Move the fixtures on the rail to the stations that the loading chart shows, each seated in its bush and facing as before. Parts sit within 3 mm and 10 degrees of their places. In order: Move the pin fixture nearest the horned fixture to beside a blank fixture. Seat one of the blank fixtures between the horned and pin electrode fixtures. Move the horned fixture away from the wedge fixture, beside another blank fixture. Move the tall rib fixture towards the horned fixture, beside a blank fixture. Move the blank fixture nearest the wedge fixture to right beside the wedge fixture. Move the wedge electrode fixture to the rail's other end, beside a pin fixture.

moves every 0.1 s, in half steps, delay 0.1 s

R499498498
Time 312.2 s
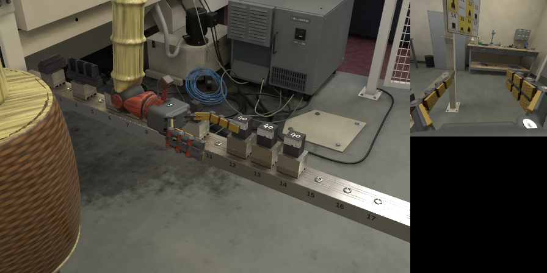C533 R511636457582506443444486418132e456528497

B501504496
B503513485
B507525470
B512537455
B515548443
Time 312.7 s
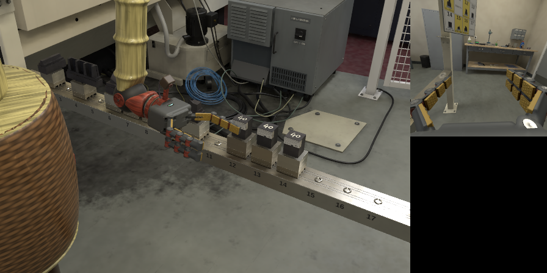C533 R511636456577507437438486423132e458528501

B518555434
B520560428
B521563425
B520562425
B519558430
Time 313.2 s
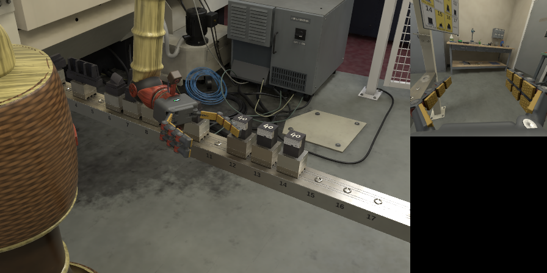C533 R507636456559506419421486441132e468528512

B517552438
B514543449
B509532462
B505519478
R496496495
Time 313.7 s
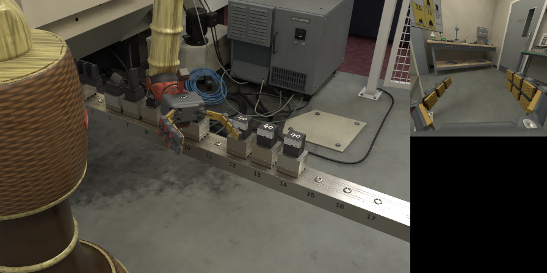C533 R505636456545506411412486455132e476528517

hold
hold
hold
hold
hold
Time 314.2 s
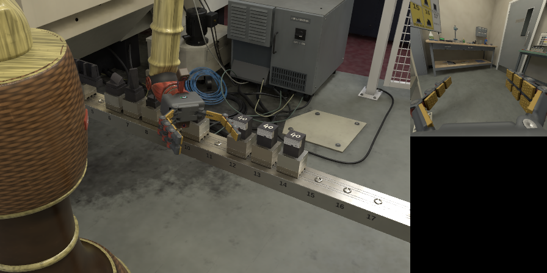C533 R505636456545506411412486455132e476528517

hold
hold
R496500522506500505473
R494504552511500509500
R493506581519500513500
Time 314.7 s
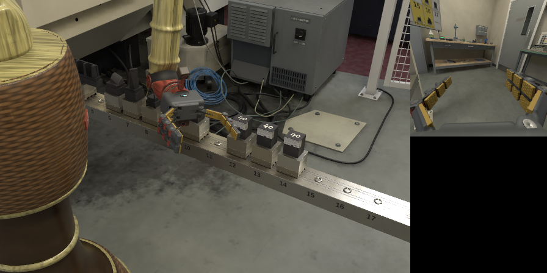C533 R505637459545509411412485454132e475527519

R489508597524500516500
R488508606527498519500
R486508606528498519500
R484506607528496519500
R482506608529494521500
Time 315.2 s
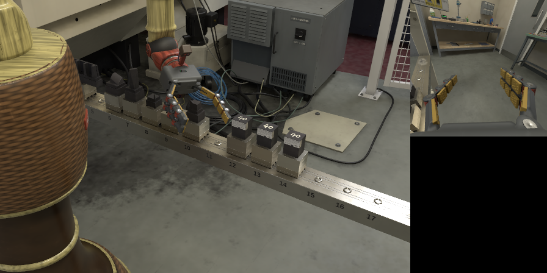C533 R501640488543536417416482449105e462511537

R480506608529492521500
R480506608531492520500
R476506607531492520500
R476506607531490520500
R473510606530488518500
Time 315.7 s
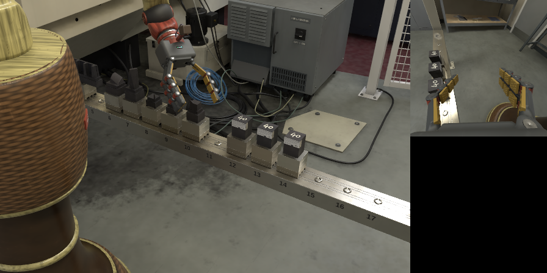C533 R496642513541560431423482439105e452500543

R471512607530486518500
R469514607531486520500
R469514605533484519500
R466518604532484518500
R465522600532482518500
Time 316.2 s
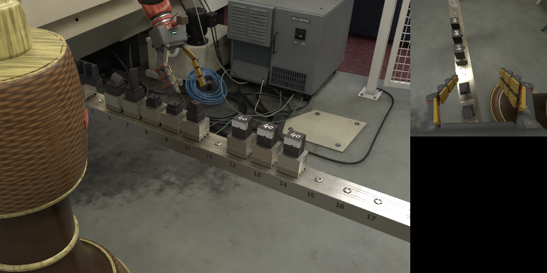C533 R488647544536583457435490425105e441491547

R467522593530482516500
R471520579527484513500
R476516559522488510500
R482512539515492508500
R491506519
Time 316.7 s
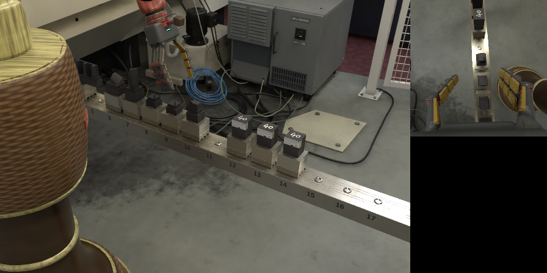C533 R481652562532592477445499417105e438490549

R497502505505498503500
hold
R499496496
hold
hold
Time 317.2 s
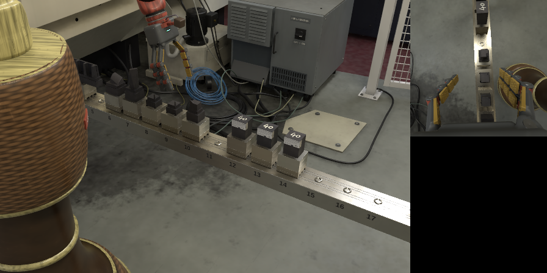C533 R481653563530593480446500416105e439490548

R497496497
R497494497
R497494497
hold
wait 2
R493514492500500500471
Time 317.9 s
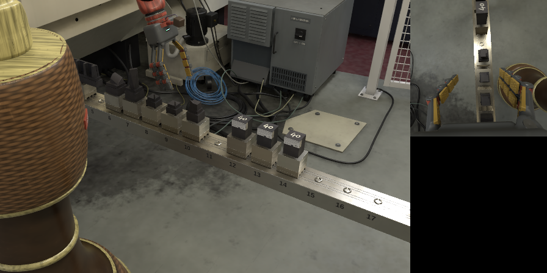C533 R480652563530593480446500416105e438490548

R487532483
R480556475
R480568475499500498500
R482574480
R488570489
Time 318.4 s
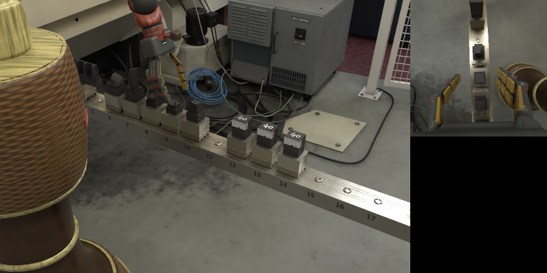C533 R477665559531593479446499416087e440502551

R494562493
R496552495502498499491
R499536498
R499524498
R498510499
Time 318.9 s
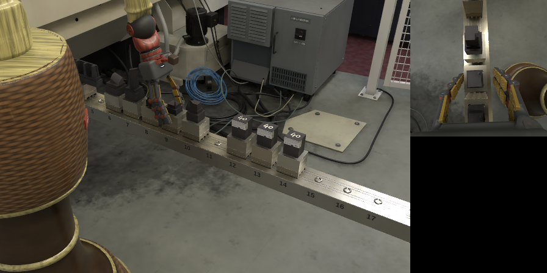C533 R476680558531593480446500416076e441514553

R497502497
hold
R497496497500500500477
hold
hold
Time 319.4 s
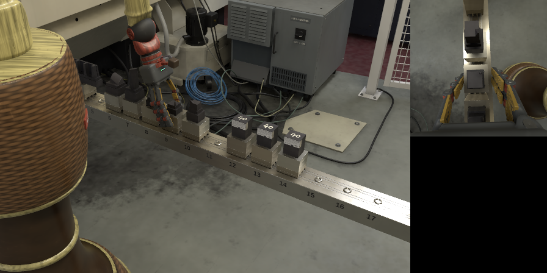C533 R477681559532593481447501415062e441515553

R495498489
hold
hold
hold
hold
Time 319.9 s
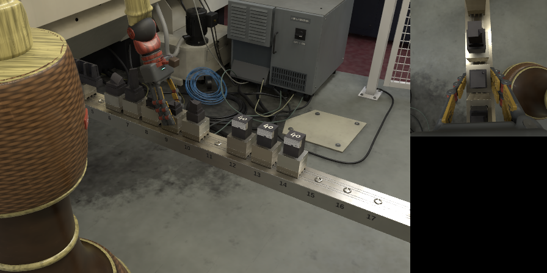C533 R477681559532593481447501415055e441515553

R492486488
R492472488
R495446489
R501424498
R501396504
R500384500
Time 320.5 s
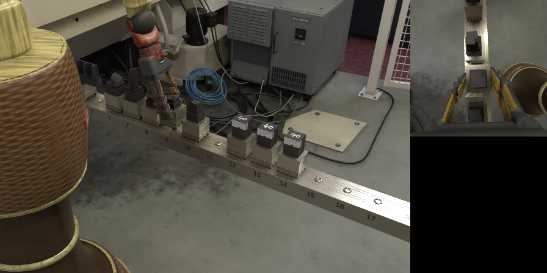C533 R476672558531593481447500415055e440507551

R508380498
R519390488
R543410477
R564432462
R581460449
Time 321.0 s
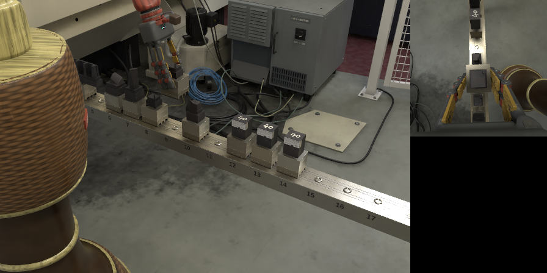C533 R482645554531593480447500415055e439482539

R590478444
R593490441
R595490440
R592490439
R595490440
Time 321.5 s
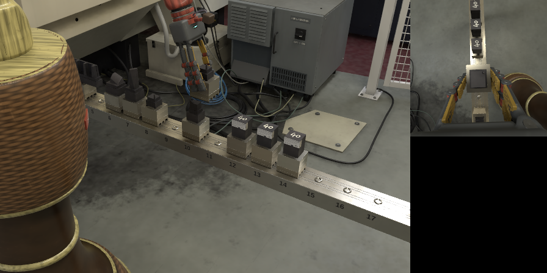C533 R505643540530593480446499416055e453482527

R593492441
R595492440
R596492442
R593494441
R595494440
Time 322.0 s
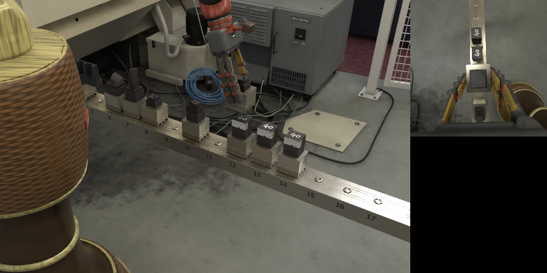C533 R528644526530593480446499416055e464486518

R595492440
R595490440
R595492440
R595492440499500496500
R594494443
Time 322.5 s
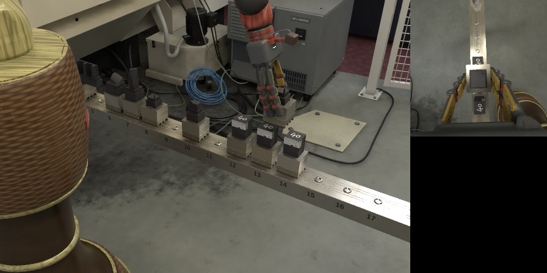C533 R552645511530593480446499416055e477492508

R592500444
R587512447
R569538457
R548562471
R525578484
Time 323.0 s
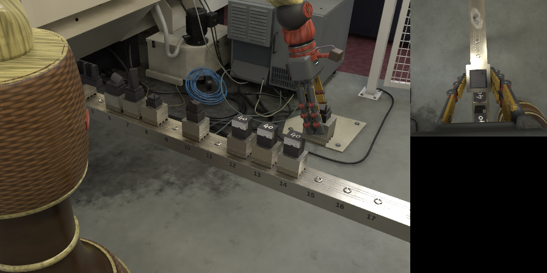C533 R576652496530593480446499416055e489509498

R510578497
R499568502
R497554503
R499536502501500498500
R497524503
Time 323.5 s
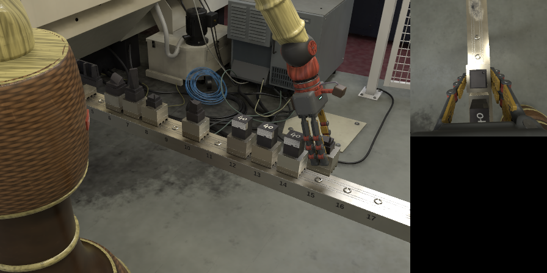C533 R578671494531593480446499416055e494523498

R499506502
hold
R498490501
hold
hold
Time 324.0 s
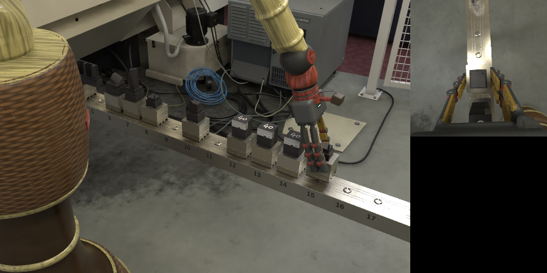C533 R578675495531593480446500416055e494527498

R496498499
R494506500
R492510500
R494508502
R496506499
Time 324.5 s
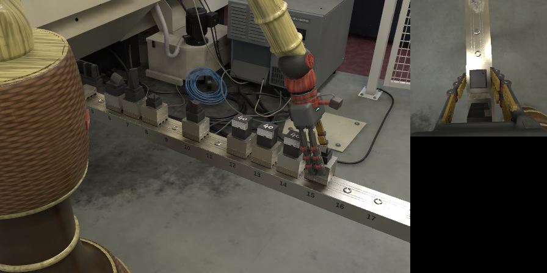C533 R578679495531593480446500416055e495529498

R496506499
R496504499
R496502499
hold
R496500499
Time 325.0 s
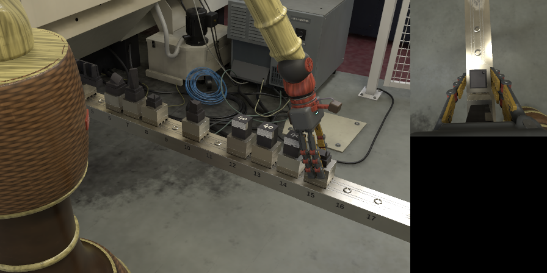C533 R578681495531593480446500416055e495531498

hold
hold
R498502499500500500511
hold
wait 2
R498498499
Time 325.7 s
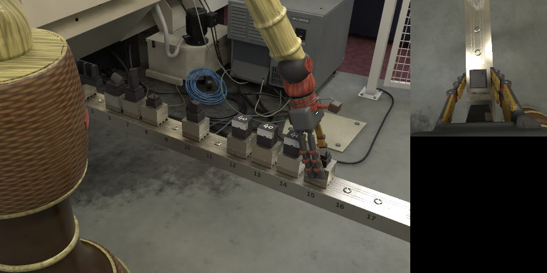C533 R578681495531593480446500416061e495532498

hold
hold
hold
hold
R498476499500500500521
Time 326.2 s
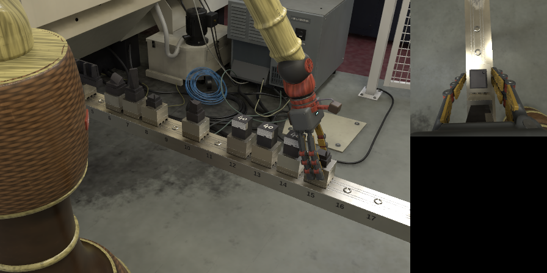C533 R578681495531593480446500416067e495532498

R498452499
R496422501
R488408503
R475402514
R455412526
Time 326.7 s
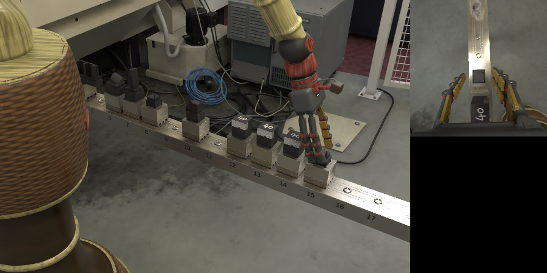C533 R576663496531593480446500416076e491515499

R434434538
R420454547501500502500
R412476553
R410488556
R406498557
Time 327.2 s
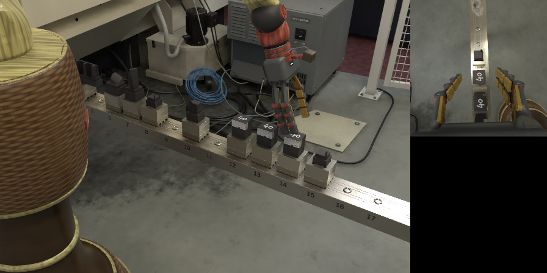C533 R558653507531593480446500416088e482501505

R406500557501500504500
R406506555e476490545
R412514553e478496546
R422524546
R434532536
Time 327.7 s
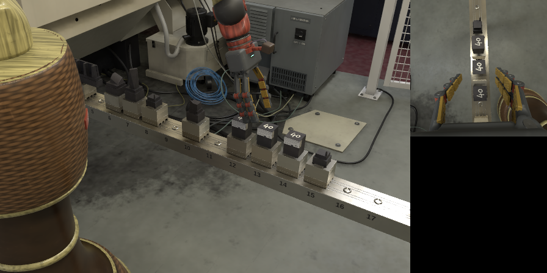C533 R536655522530593480446500416088e473496516

R457528525
R473526514502500501500
R485516505
hold
hold
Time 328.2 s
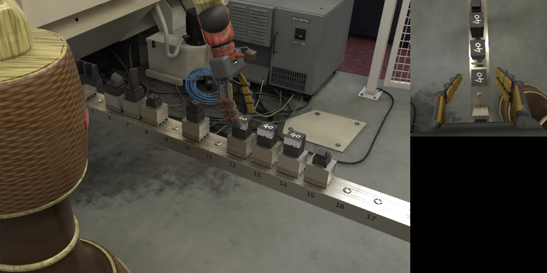C533 R527661527530594481446500416088e470500522

hold
hold
R498514499500500500488
R497534497
R497554497
R499560498
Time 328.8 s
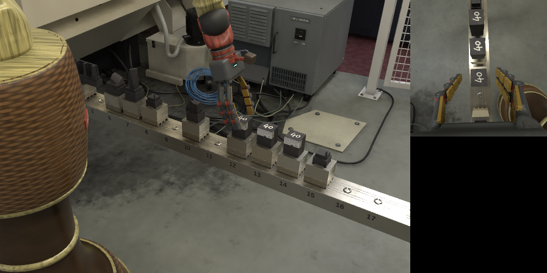C533 R527666527529594481446500416088e472506523

R497558497
R498548499502500499486
R497534497
R497524497
R498512499
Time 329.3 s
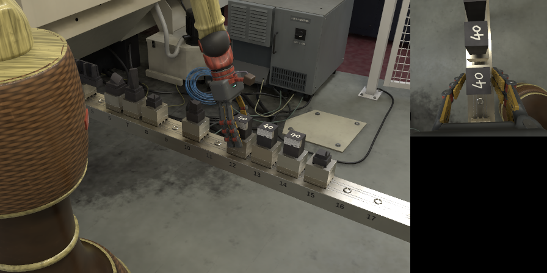C533 R527679527529594481446500416067e474516523

hold
hold
R499496498500500500477
hold
hold
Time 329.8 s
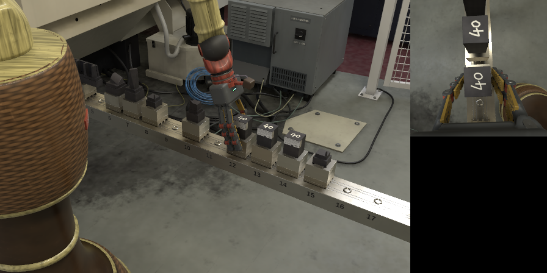C533 R527681527529594481446500416067e475518524

hold
hold
R498496499
hold
hold
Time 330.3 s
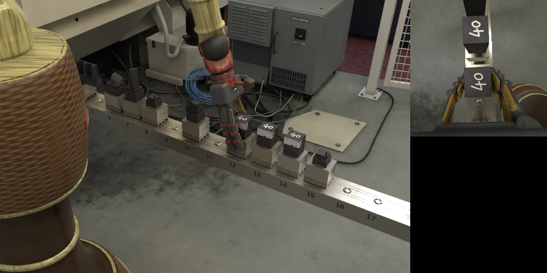C533 R527681527529594481446500416056e475518524

hold
hold
R498484499
R498468499
R494442500
R491420505
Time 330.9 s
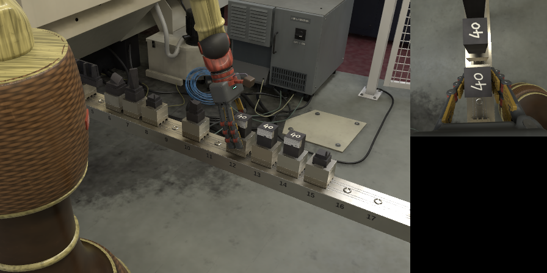C533 R527677527529594481446500416055e473514523

R477400515
R463392523
R453394531
R443404534
R435414542
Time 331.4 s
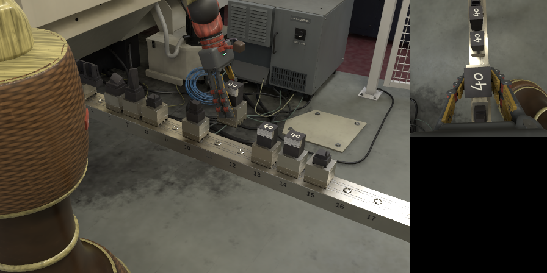C533 R517653534529594481446500416055e462492525

R427426549
R413448553
R408468556
R405482560
R405492560
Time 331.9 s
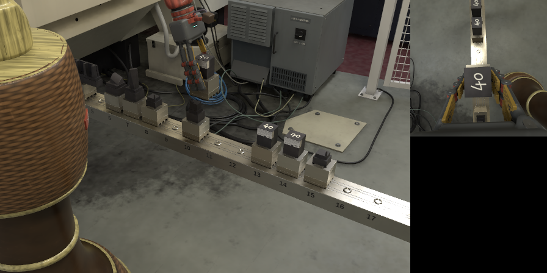C533 R496643548529594481446500416055e446481534

R408506556
R419524551
R438552537
R459578523
R479588508
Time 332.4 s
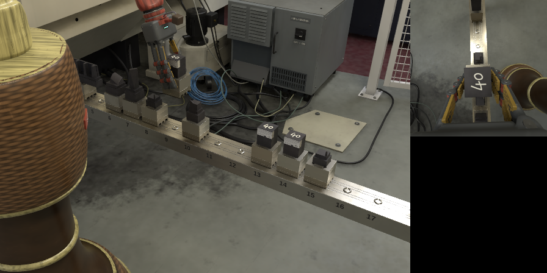C533 R478651559529594481446500416055e438486544

R492584500
R496570499
R495556497
R496538499
R498524499
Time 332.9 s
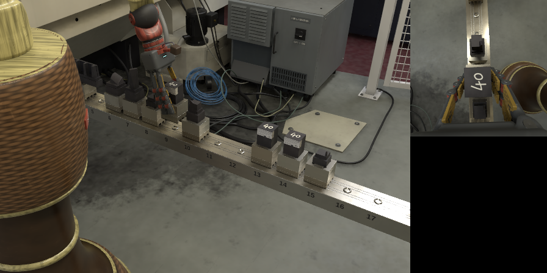C533 R477673559529594481446500416055e441507551

R498508501
hold
hold
hold
hold
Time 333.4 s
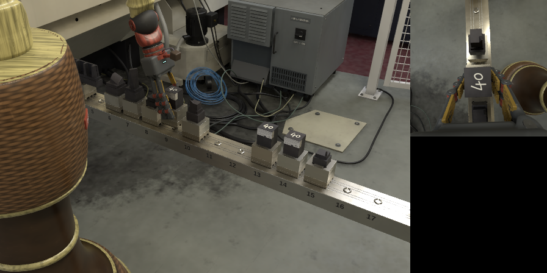C533 R477675560529594481446500416055e441509552

R499500498
R499506496
R497510497
R498510499
R498508499
R497506497
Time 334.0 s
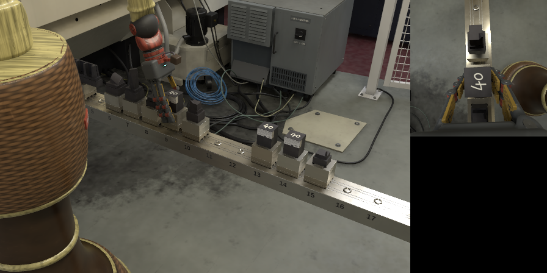C533 R477680559529594481446500416055e442513553

R498502499
R498500499
R498498499
hold
hold
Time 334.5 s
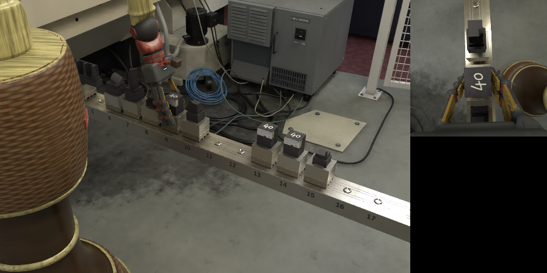C533 R477681559529594481446500416055e442515553

R499502496500500500511
hold
hold
hold
hold
R497500497
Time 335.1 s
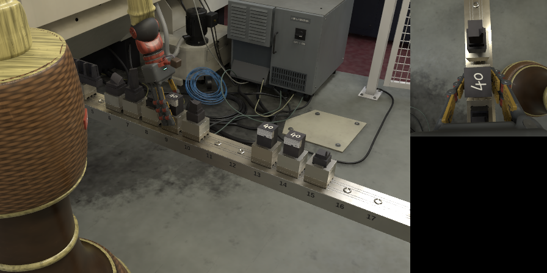C533 R477682560529594481446500416059e443515553

hold
hold
hold
R499496498
hold
hold
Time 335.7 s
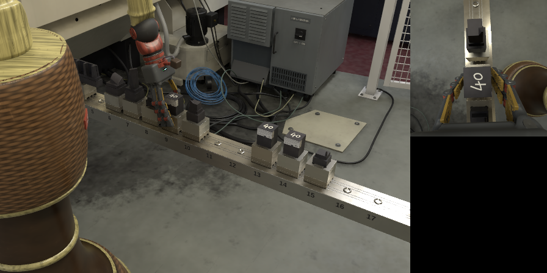C533 R477682559529594481446500416067e443515553

hold
R499478498499500498521
R499458498
R501432498
R502416493
R514410492
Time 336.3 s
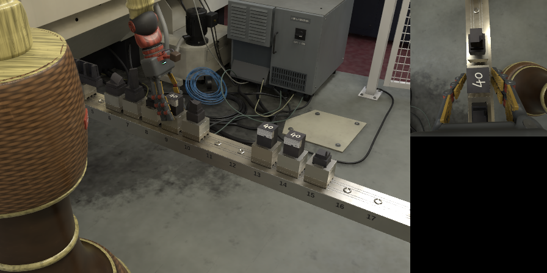C533 R477672559530594481446500416068e440504550

R522420483
R538446474
R549472467
R554496463
R552508464499502498500
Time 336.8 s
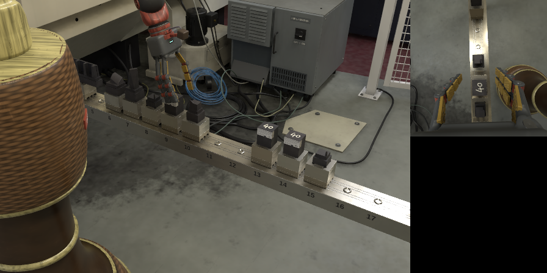C533 R486658554529594481446500416088e445494542

R541514471
R527512479
R511506488
hold
hold
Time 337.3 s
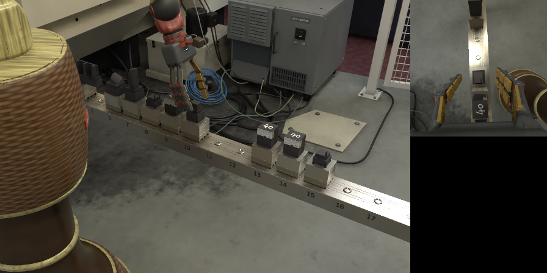C533 R494662549530594481446500416088e450497539

R498514499500500500488e513518515
R499534498
R499554498
R498560499
R498556499
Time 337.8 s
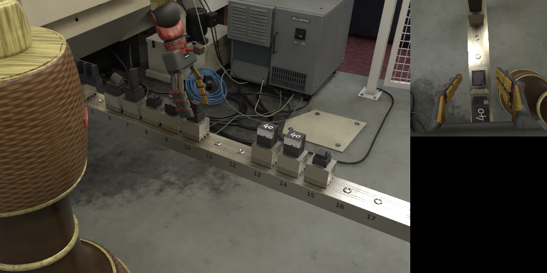C533 R494670549529593480445499416087e453507542

R497546497499498498481
R497534497
R498522499502500499500
R498510499
hold
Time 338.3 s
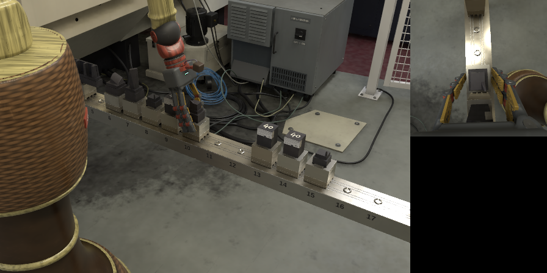C533 R494681549530593480446499416067e454515544

hold
R499496498500500500477
R499496498
hold
hold
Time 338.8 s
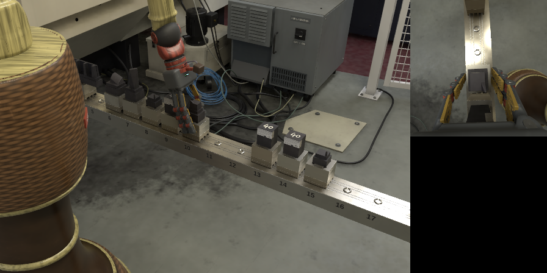C533 R494681549530593480446500416062e454515544

hold
hold
hold
hold
hold
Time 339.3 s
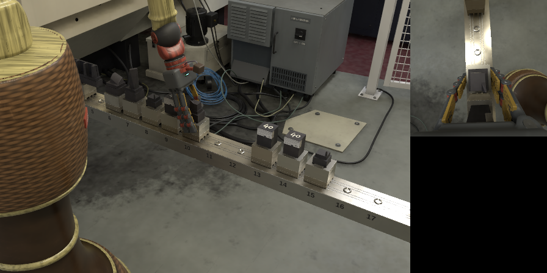C533 R494681549530593480446500416055e454515544

hold
R498484499
R499470498
R508446493
R523432485
R547434467
R573450451
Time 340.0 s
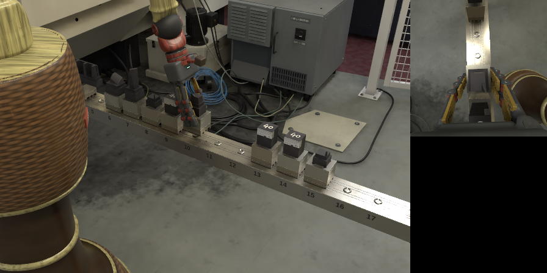C533 R497671547530593481446500416055e455505539

R589470440
R592484439499500498500
R585492443
R579498449
R559512460
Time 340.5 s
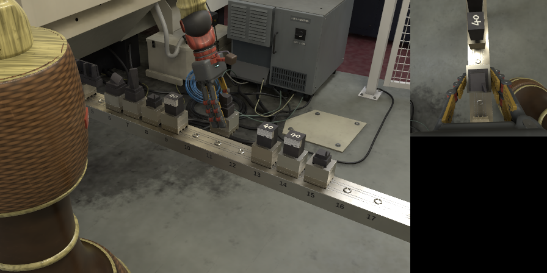C533 R517667534529594481446500416055e466504528

R541524471
R520526484
R507520494
R499508498
hold
